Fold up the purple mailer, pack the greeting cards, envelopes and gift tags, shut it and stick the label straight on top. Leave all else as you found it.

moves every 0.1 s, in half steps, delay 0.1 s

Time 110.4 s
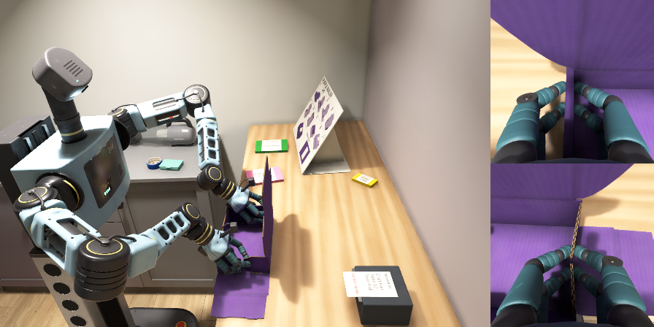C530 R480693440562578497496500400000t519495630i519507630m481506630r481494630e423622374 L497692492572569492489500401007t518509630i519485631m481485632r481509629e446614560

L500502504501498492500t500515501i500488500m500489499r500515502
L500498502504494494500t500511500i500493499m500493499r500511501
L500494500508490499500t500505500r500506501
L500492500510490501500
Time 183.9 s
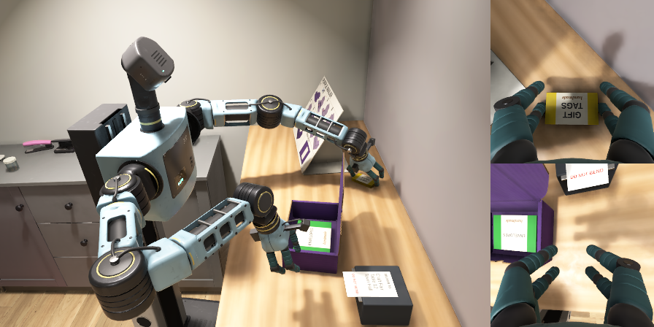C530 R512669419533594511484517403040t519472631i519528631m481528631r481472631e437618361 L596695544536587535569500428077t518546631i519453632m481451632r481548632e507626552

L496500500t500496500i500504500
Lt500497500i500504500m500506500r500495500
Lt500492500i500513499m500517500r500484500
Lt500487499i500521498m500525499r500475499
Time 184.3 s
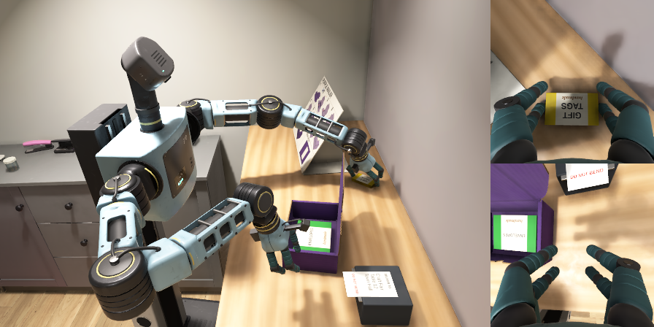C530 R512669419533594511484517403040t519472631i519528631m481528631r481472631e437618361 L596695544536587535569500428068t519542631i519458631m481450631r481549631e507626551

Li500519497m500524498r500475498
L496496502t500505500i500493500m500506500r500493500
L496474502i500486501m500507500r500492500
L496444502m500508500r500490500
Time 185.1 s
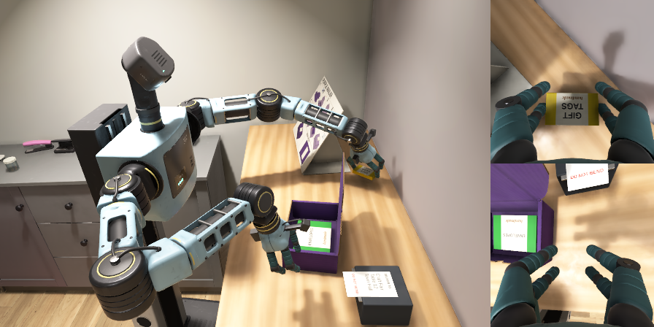C530 R512669419533594511484517403040t519472631i519528631m481528631r481472631e437618361 L596683544536586535569500428064t519540631i519460631m481453631r481547631e507619555

L401444472500546500500m500515499r500484499
L375466465498558502500m500516499r500483499
L361480459498562502500m500518499r500482499
L359486453498564502500m500519499r500481499
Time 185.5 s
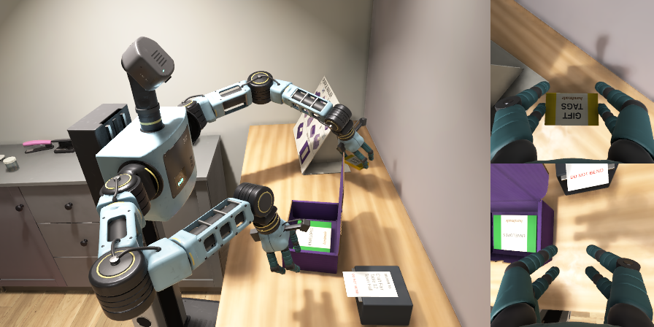C530 R512669419533594511484517403040t519472631i519528631m481528631r481472631e437618361 L583671540544586526552500414064t519540631i519460631m481453630r481546631e500608572

L363490443500566502500m500520499r500480499
L368492431500568502500m500521499r500479499
L378496419500568502500m500522499r500478499e467498537
L386500409500566502500m500524498r500477498
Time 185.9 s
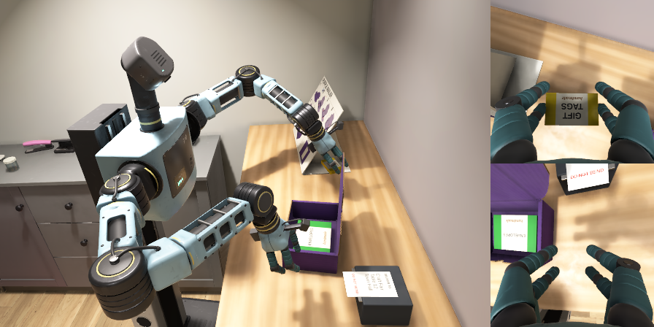C530 R512669419533594511484517403040t519472631i519528631m481528631r481472631e437618361 L561669530550586509517500401064t519540631i519460631m481453630r481546631e490607587

L402502394500556502500m500525498r500476498
L417504384500544504500m500526498r500475498
L439504371500528504500m500527498r500474498
L455504363498516502500m500528498r500473498e564476401
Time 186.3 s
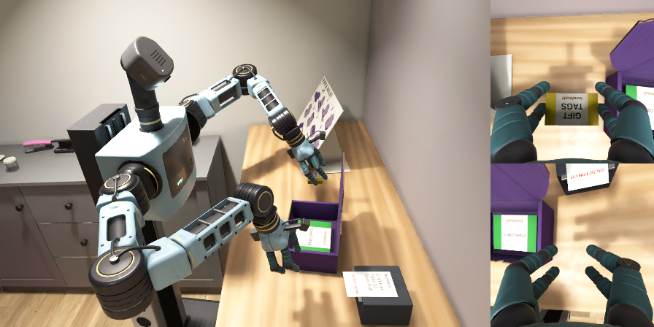C530 R512669419533594510484516403040t519472631i519528631m481528631r481472631e437618361 L545669514551586493485501401064t519540631i519460631m481454630r481546631e489606588

L467504357m500529497r500472497e565476380
L471504355m500530497r500471497
L473504355m500531497r500470497
L473504357m500532496r500469496
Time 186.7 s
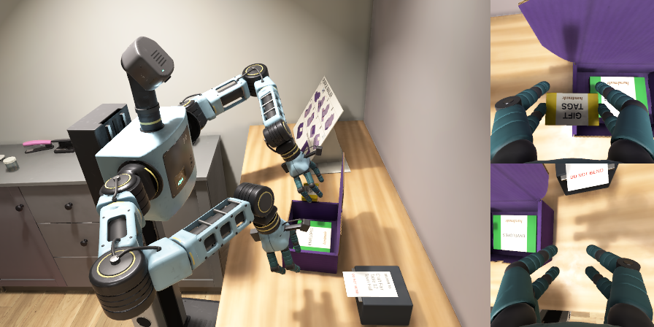C530 R512669419533594510484516403040t519472631i519528631m481528631r481472631e437618361 L539670491549586490478501402064t519540631i519460631m481454631r481546631e500603570

L475504373m500533496r500468496
L480502392r500467496
L484502430m500534495r500466495
L491500464m500535495r500465495
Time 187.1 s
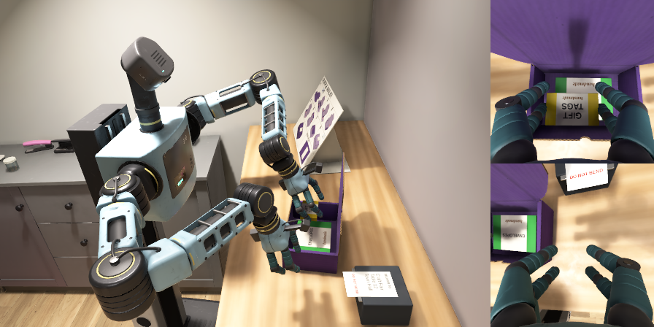C530 R512669418533594510484517403040t519472631i519528631m481528631r481472631e437618361 L535671469549587490478501402064t519540631i519460631m481454631r481546631e506603549

Lm500536495r500464495
Lm500537494r500463494
Lm500538494r500462494
L498498502500500500500m500539493r500461493
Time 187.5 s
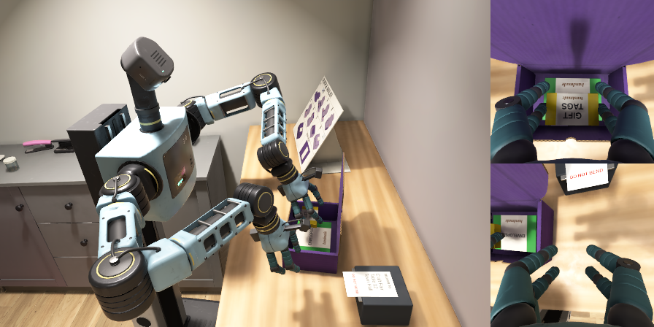C530 R512669418533594511484517403040t519472631i519528631m481528631r481472631e437618361 L534671464549586489478500402064t519540631i519460631m481455631r481546631e506603545

L500508502r500460493
L502530502m500540492r500459492
L504554502500502500500m500541492r500458492
L504574502m500542491e508532486
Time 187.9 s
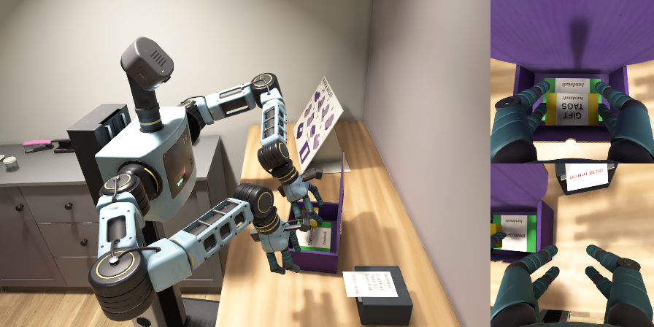C530 R512669418533594511484517403040t519472631i519528631m481528631r481472631e437618361 L534672464549586489478500402064t519540631i519460631m481455631r481546631e506604544

L502576502r500457491e506530484
Re502494500 L498568502m500543491r500456491e506532486
L496550502m500544490r500455490e504524490
Lm500545490r500454490
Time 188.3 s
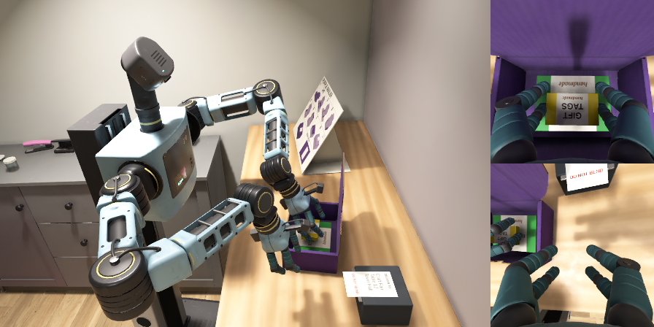C530 R512669418533594511484517403040t519472631i519528631m481528631r481472631e437618361 L535684464549587489477500403064t519540631i519460631m481455631r481546631e507609542

L498512504t500512500i500488500m500535496r500464496
Lt500516500i500483500m500530500r500469500
Li500485500m500528501r500471501
Lm500527501r500473501
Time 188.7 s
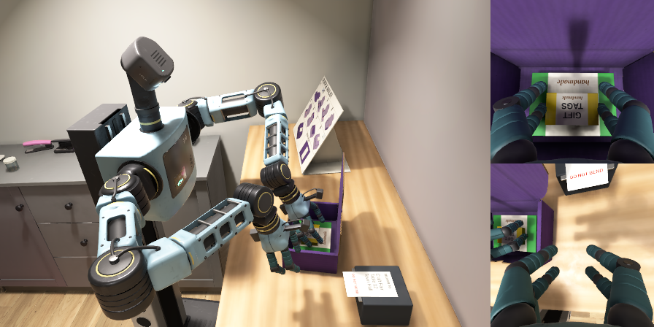C530 R512669418533594511484517403040t519472631i519528631m481528631r481472631e437617361 L535688464549586489477500403081t518549631i519452631m481454632r481546632e507611541

Lm500525500r500475500
Lm500523500r500477500
Lm500521500r500479500
Lm500520500r500482500
Lm500518500r500484500
Lm500516500r500486500
Lm500514500r500488500
Lm500512500r500490500
L498500502m500510500r500492500
Lm500508500r500493500
Lm500506500r500495499
Lm500504500r500497499
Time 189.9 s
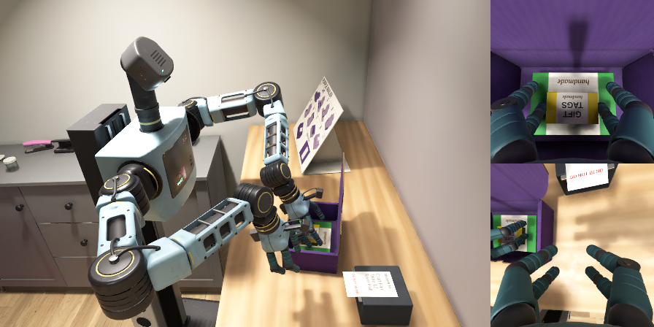C530 R512669418533594511484517403040t519472631i519528631m481528631r481472631e437617361 L535688464549587489477500403096t518556631i519444631m481453633r481547633e507611542

Lt500502500i500498500m500501500r500500499
Lm500498500r500502500
L500498502t500502500i500498500m500496500r500504500
Lm500495499r500506500
Lm500492498r500507499
Lm500492498r500507499
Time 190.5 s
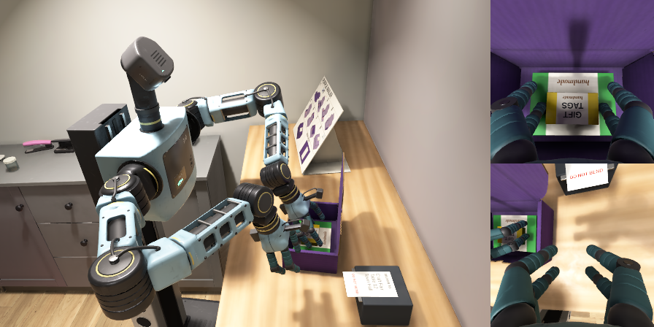C530 R512669418533594511484517403040t519472631i519528631m481528631r481472631e437617361 L535688464549587489477500403100t518558631i519442631m481450633r481551632e507611541

hold
hold
hold
hold
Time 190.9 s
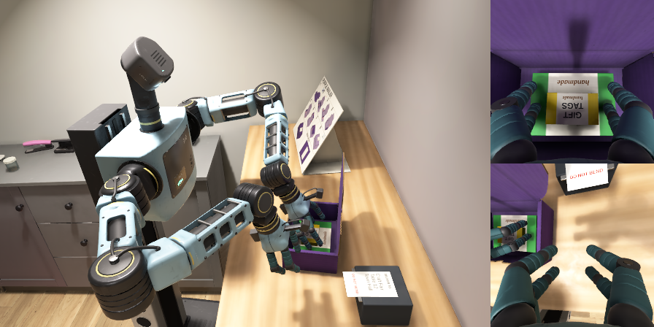C530 R512669418533594511484517403040t519472631i519528631m481528631r481472631e437617361 L535687464549586489477500403101t518559631i519441631m481442631r481558631e507611541

L498498504
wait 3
R498496502 L498498502
R498488502e502488500 L498488502e500490498
R498472502e502472500 L498472502e500474498
R498452502e502456500 L498452502e500456500
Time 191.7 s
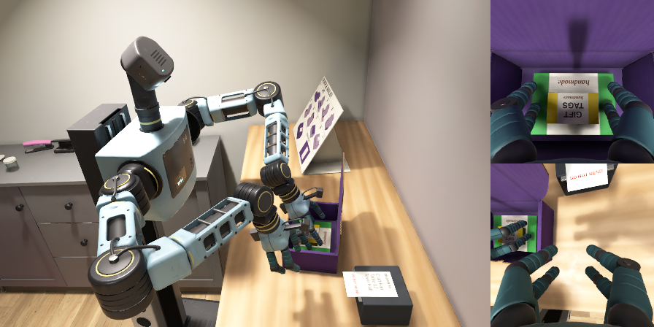C530 R512668418533594511484517403040t519472631i519528631m481528631r481472631e437617361 L535687464549586489477500403101t518559631i519441631m481442631r481558631e507610542

R498436502e502446500 L498438502e500444500
R498428502e502440500 L498430504e500438502
R498432504e502440500 L498434504e500438500
R498438504e502440500 L498438502e500440500
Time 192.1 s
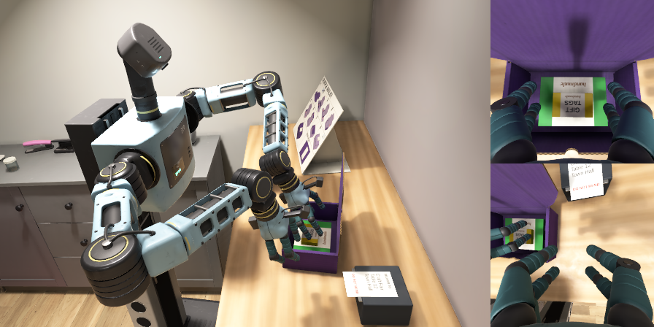C530 R512658418533594511484517403040t519472631i519528631m481528631r481472631e437609361 L535677465549586489477500403101t518559631i519441631m481442631r481558631e507602542

R498442502e502442500 L498442502e500444498
R500446502e502444500 L498446502e500448498
R498458502e502450500 L498456502e500454498
R498474502e502466500 Le502470496
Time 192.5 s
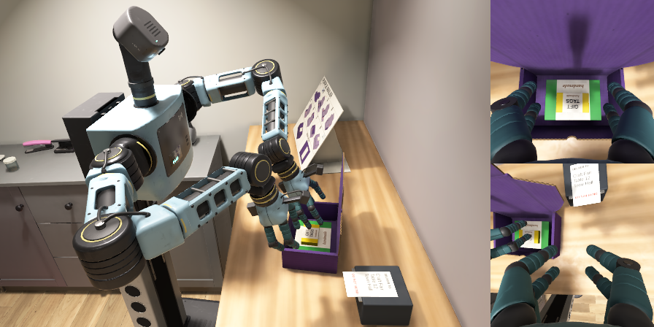C530 R512649418533594511484517403040t519472631i519528631m481528631r481472631e437599361 L535667465549586489477500403101t518559631i519441631m481442631r481558631e507592542

hold
hold
hold
hold
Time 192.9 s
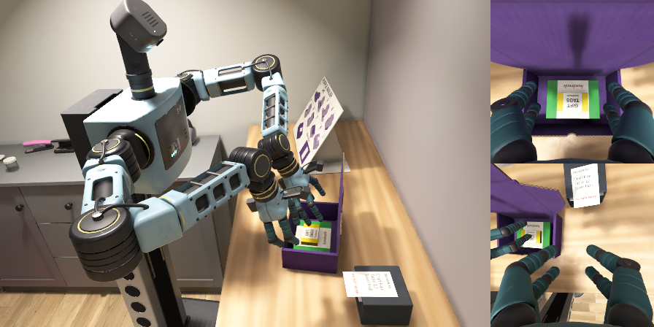C530 R512647418533594511484517403040t519472631i519528631m481528631r481472631e437595361 L535665464549587489477500403101t518559631i519441631m481442631r481558631e508588542

hold
R500510514500500498500 L496466512510522500500
R503526524502498496500t500505500i500495500m500495500r500505500 L497436522522544499500t500494500i500506500m500506500r500495500
R505542536 L495410530532562497500t500488500i500512500m500512500r500489500
R507552544504498494500i500495500 L493402534536570497500t500488500i500512500m500512500r500489500
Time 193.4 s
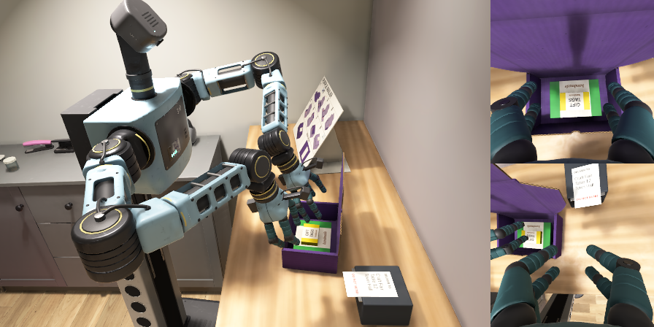C530 R512648420534593511485517403039t519473631i519527631m481528631r481472631e438595361 L535661466548587488468505406099t518558631i519442631m481443631r481557631e507585544

R509558548i500499500m500499500r500501500 L491398534536574497500t500488500i500512500m500512500r500489500
R509562550504498494500t500504499i500493498m500494498r500507498 L493396532538576499500t500488500i500512500m500512500r500489500
R509562550504498494500t500502500i500498500m500497500r500503500 L495396530538576499500t500488500i500512500m500512500r500489500
R507564550506498494500t500505499i500491498m500492498r500509498 L499400526538576499500t500488500i500512500m500512500r500489500
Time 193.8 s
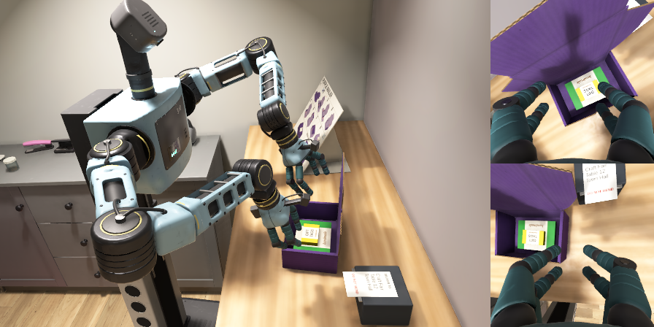C530 R514658427536592513486519403029t519477631i519523631m481523631r481477631e443598363 L534645471544589487434523429070t519542631i519456631m481457631r481544632e504575552

R507564550506500494500t500500501i500501501m500500501r500499501e538524519 L514410510538576499500t500488500i500512500m500512500r500489500
R509562550506500492500t500504499i500493498m500494499r500506499 L534424489538578497500t500488500i500512500m500512500r500488500
R511566544t500499501i500503501m500503501r500497501 L555438467538576497500t500493500i500512500m500512500r500488500
R511568534504498494500i500503501 L567452454538574497500t500495500i500505500m500505500r500489500
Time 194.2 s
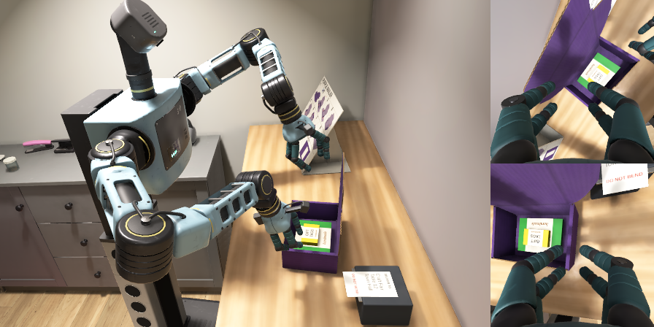C530 R516669435539591516487522403022t519480631i519518630m481519630r481482630e449603366 L536630473540591488411535470041t519527631i519470631m481470631r481532632e501570554

R510570520r500496501 L569476452532566497500t500496500i500505500m500505500r500494500
R510568510m500502501 L565502459526554497500t500497499i500504499m500504499r500496498
R510558502t500499500 L553534471516534498500t500493498i500512497m500512497r500490497
R508546502 L540554485508518498500t500499500i500502500m500501500r500499500
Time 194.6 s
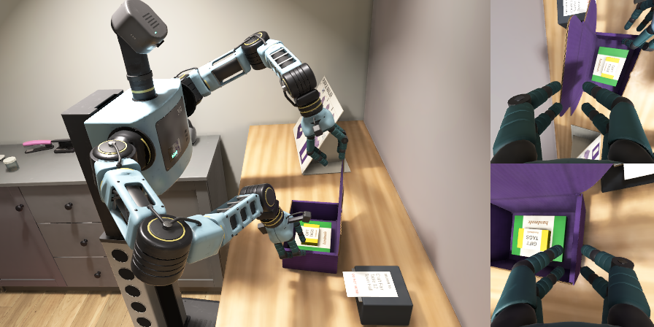C530 R518680439541590517488524404025t519480631i519520631m481521631r481480631e454608369 L547625465536593491408537512028t519522631i519477631m481478631r481522631e503571543

R504528500 L524548493t500501501
Rt500505500i500495500m500495500r500505500 Lt500498501i500502501m500502501r500498501
L502510502
Rt500505500i500495500m500495500 Lt500495500r500495500
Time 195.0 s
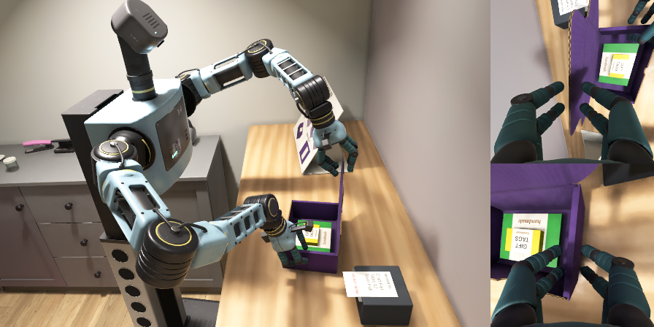C530 R519686439541589518489524404025t519480631i519520631m481520631r481480631e455611371 L553632463536593492409537521023t519520631i519481631m481481631r481520631e504576539

Rt500505500i500495500m500495500r500505500 Lt500495500i500504500m500504500r500495500
Rt500505500i500495500m500495500r500505500 Lt500495500i500504500m500504500r500495500
Rt500505500i500495500m500495500 Lt500495500i500504500m500504500r500495500
Rt500505500i500495500m500495500r500505500 Lt500495500i500504500m500504500r500495500
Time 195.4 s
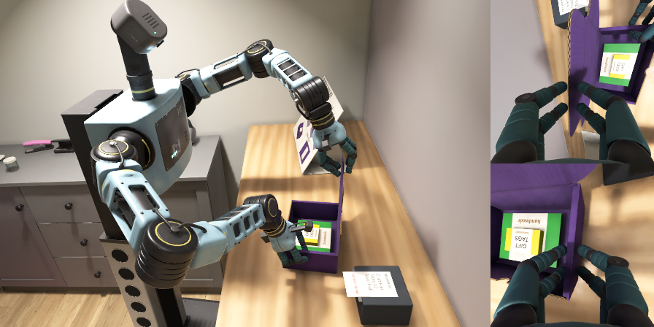C530 R519686439541589518489524404011t519486631i519514631m481514631r481486631e455611370 L552633463536593492410537521011t519514631i519486631m481486631r481514631e504576539

Rt500501500i500499500m500495500r500505500 Lt500495500i500504500m500504500r500495500
Rt500504498i500494497m500494497r500505498 Lt500495500i500504500m500504500r500495500
Rt500510495i500484493m500485493r500514493 Lt500495500i500504500m500504500r500495500
Rt500516492i500476487m500477487r500522488 Lt500497499i500503499m500504499r500496499
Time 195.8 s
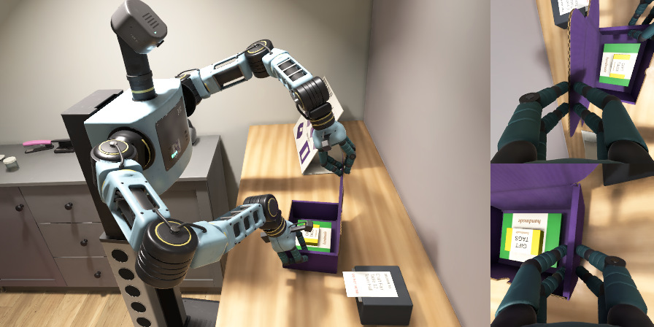C530 R519686439541589518489524404008t519488632i519512632m481512632r481488632e455611370 L552633463536593492410537521003t519508631i519490631m481490631r481509631e504576539

Rm500477487r500522487 Lt500492496i500513494m500513494r500488494
Rm500478488r500522488 Lt500487492i500521488m500522488r500481488
Lt500485491i500523486m500524486r500478486
Lr500479488
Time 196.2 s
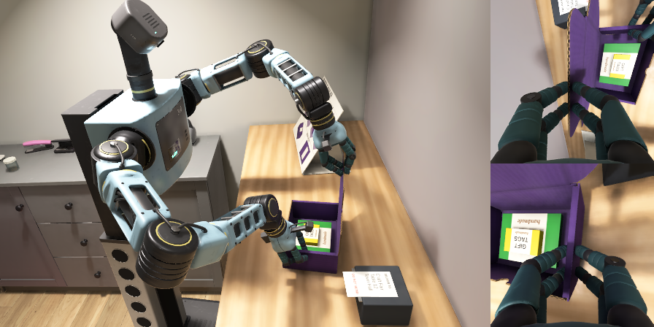C530 R519686439541589517488524404004t519490631i519510630m481510630r481490630e455611371 L553633463536593492409537521000t519506631i519491631m481491631r481506631e504576539

Lt500487493i500522488r500480488
Lm500522487
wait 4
R496498504
hold
R498496504
R498496504
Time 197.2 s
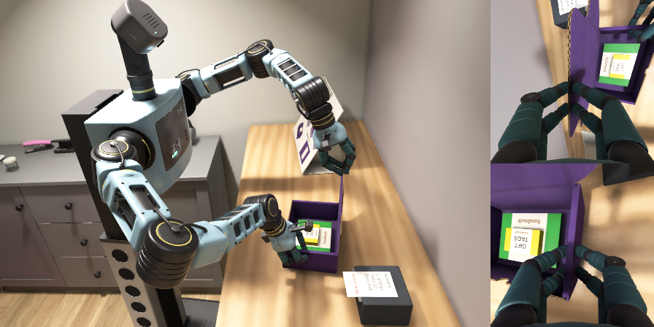C530 R519686439541589517488524404004t519490631i519510630m481510630r481490630e455611371 L553633463536593492409537521000t519506630i519492630m481492630r481506630e504576539

hold
hold
L486500504496500482500e494482514
R496498502 L474502507493498468500e491472528
L462504511489498454500
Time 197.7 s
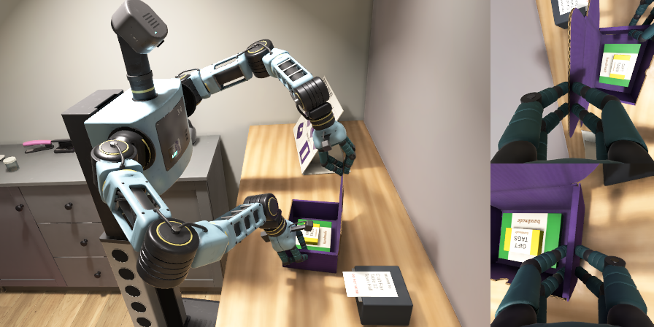C530 R519686439541589517488524404004t519490630i519510630m481510630r481490630e455611371 L552633463538592492410539521000t518506630i519492630m481492631r481506630e504575540

R494498502500498500500 L456506511489498452500
R494498502 L450510513489500450500
R494498500 L448518511489500450500m500523486r500481489
R492498500500498500500 L444528511489498450500
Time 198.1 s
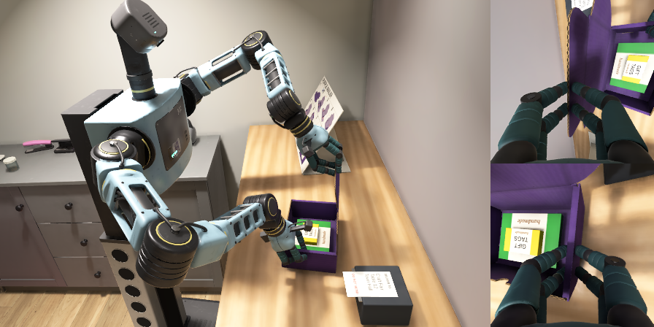C530 R519686439541590517489524404004t519490630i519510630m481510630r481490630e455611371 L547633465561579487423562517000t518506630i519491630m481491631r481505630e502570545

R490496500 L442538511489498452500
R490496500500496500500 L444552511489498454500t500489495i500523486m500525486r500483490
R488496500 L452566509491498460500t500491496m500525486r500485492
R488496500500496500500 L462574505493498472500t500491496i500524487m500525487r500484491
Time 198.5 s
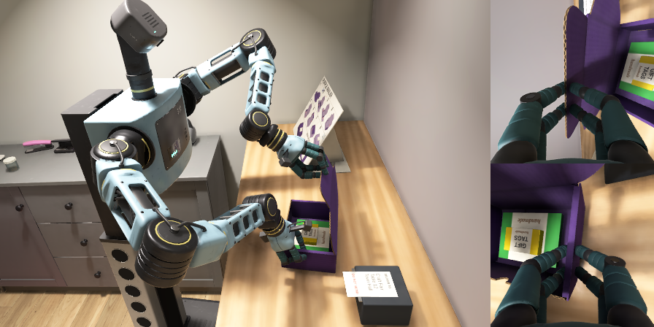C530 R518686439541590518489524403004t519490631i519510631m481510630r481489631e455611371 L538637467580558483444582512000t518502628i519490631m481489631r481502628e502569543

R488498500 L472578503t500493497i500518491m500519491r500488494
R490496498 L486576500t500496498i500506498m500506498r500495497
R490496500 L498576498502498500500t500499498i500498500m500498500r500499498
R490496500 L516570496t500500498i500496501m500496501r500499498
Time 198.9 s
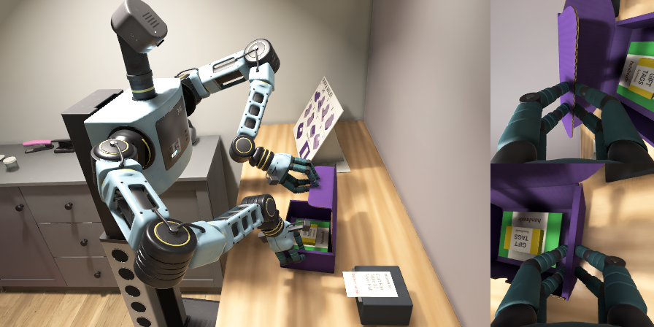C530 R517686439541590518490524403004t519490630i519511631m481510630r481489631e454611370 L533648467587546482454589508000t518506630i519490630m481490631r481506630e504576535

R490496500500498500500 L526564495t500501497i500496500m500495500r500500497
L524544495t500505500i500501499r500505499
L514522500502498502500t500507502r500508501
R496498500500498500500m500480489r500523487 L506508502t500507502i500504498m500500499r500508502
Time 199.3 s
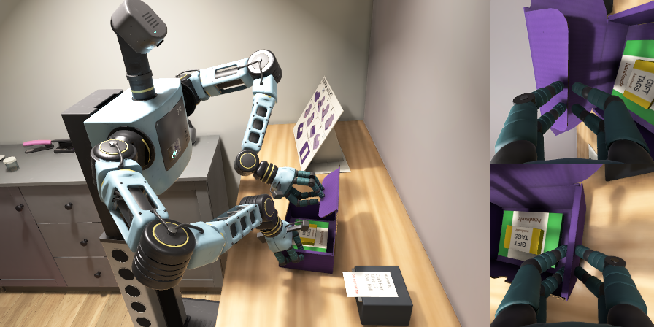C530 R517686439541589518491524403004t519490630i519511631m481509630r481489631e454611370 L536658466587546483454589509012t518508628i519480632m481483631r481507628e505582531

Lt500504502i500505498m500501500r500505502
Li500506498
Lt500501501i500506499r500502501
Rt500507497i500488495m500490495r500513494 L490490504502500500500i500506499
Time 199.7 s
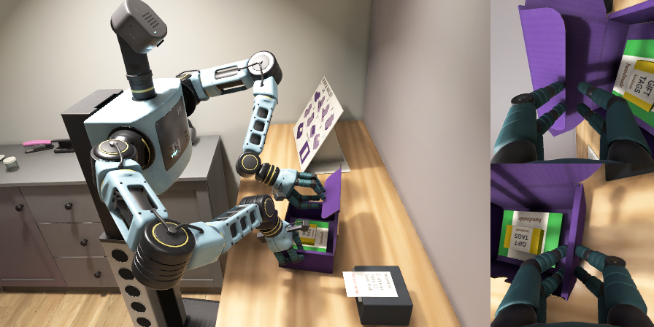C530 R517686439541589518491524403004t519490630i519511631m481509630r481489631e454611370 L537659466587547483454589508018t518515631i519481631m481483631r481515631e505583531

Rt500499500i500499500m500500501r500501500 L470466509500504500500i500506499m500501500
R492480502500496502500t500498500i500502500m500502500r500498500 L454436519500506500500t500506500i500499499m500495500r500506500
R488450504502492504500t500496500i500504500m500504500r500496500 L453410531i500497499r500506500
R486416502502488508500t500499499i500501499m500501499r500500499e490456486 L469404539498496510500t500511500i500489500m500488500r500511500
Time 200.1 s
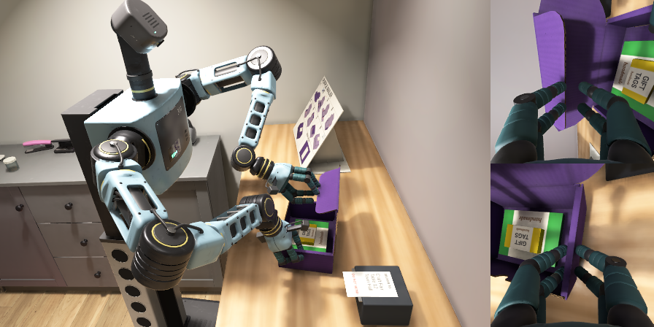C530 R516685439540590519492524403009t519488631i519513631m481511631r481486632e453611370 L532653468586547480454588509019t518518631i519483630m481482631r481518631e505579533

R488390502504486510500t500498500i500502500m500503500r500498500e488442484 L493414540491484526500i500489500m500491500
R494376498504484512500t500489500i500510500m500511500r500490500 L515432538483472542500t500509500i500488501m500490500r500510500
R502370496504482512500i500511500m500512500 L531446533475464553500
R510368494504482514500t500489500i500511500m500512500r500490500 L541454531473462559500t500507500i500493501m500493500r500508500
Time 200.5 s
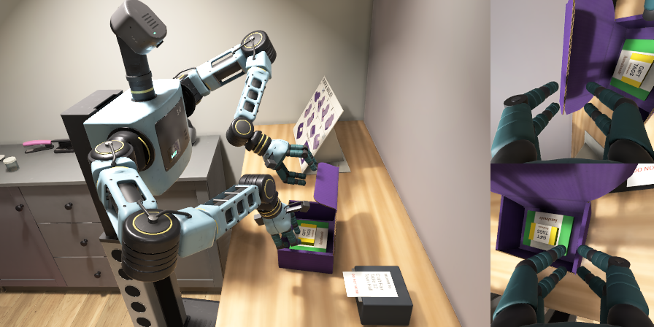C530 R515667439534591524498526403021t519481631i519518631m481517631r481481631e451603367 L531640474580558485441581499041t518529631i519471631m481471631r481528631e502571545

R518368492504482514500 L545456529471460561500i500495500
R534372493504482514500t500495501i500506501m500506501r500495500 L547460529471460561500t500507500i500493500m500493500r500507500
R552380497504482514500 L547466527471460561500i500495500
R574394500504482514500t500491500i500509500m500510500r500491500 L551474525471460559500t500506500i500493500m500493500r500507500
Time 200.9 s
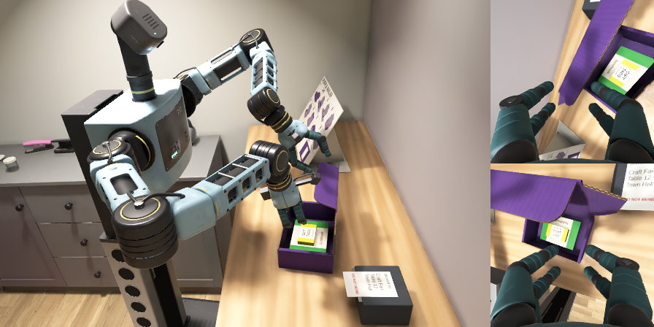C530 R518647437524593528506528404038t519473631i519527631m481527631r481473631e451595367 L538633479558581490421554473055t518536631i519465631m481465631r481535631e501571558

R592408500504482514500r500492500 L555482523471460559500
R606434498506482514500t500490500i500510500m500510500r500490500 L558490519469460559500t500506500i500493500m500493500r500507500
R616462491506482512500t500491500i500510500m500510500r500489500e586488580 L560498515469462561500
R612488487504484510500t500491500i500510500m500510500r500489500e582496586 L562504513471462561500t500507500i500493500m500493500r500507500
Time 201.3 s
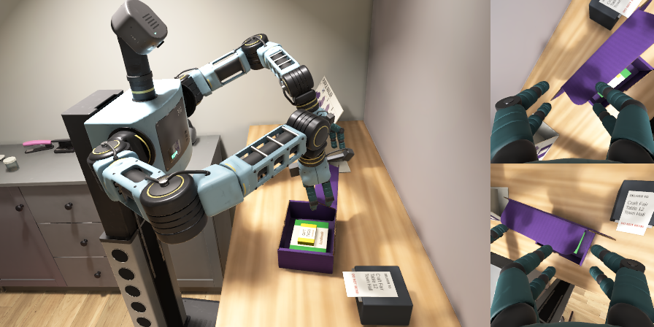C530 R534632437513593533513532406057t519463631i519536631m481536631r481464631e462591375 L547631482531594486417519447067t518542631i519458631m481458631r481542631e501575561

R600504488502486508500t500489500i500512500m500512500r500487500e572500588 L562506511471462559500
R572510490502490504500t500491500i500510500m500510500 L562508509471460559500t500510500i500490500m500490500r500510500
R540510493t500491500i500510500m500510500r500490500 L562510511471460557500
R516506496 L548508509477468547500
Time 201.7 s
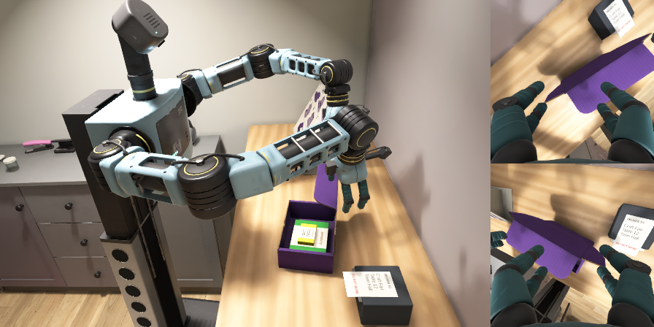C530 R549632435505593536519535408081t519451631i519548632m481548631r481452631e474590388 L557632483501596474431482430084t518550632i519450631m481450631r481549631e505582557

L528504505
hold
L500500500498496502500
hold
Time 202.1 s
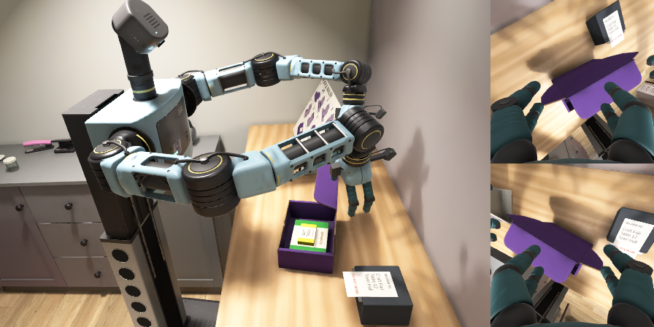C530 R551633435505593536519535408090t519447631i519553632m481553631r481447632e475590390 L562633484489593466443465425091t518554631i519446631m481446631r481553631e507587550

hold
hold
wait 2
R496500498 L496498500
hold
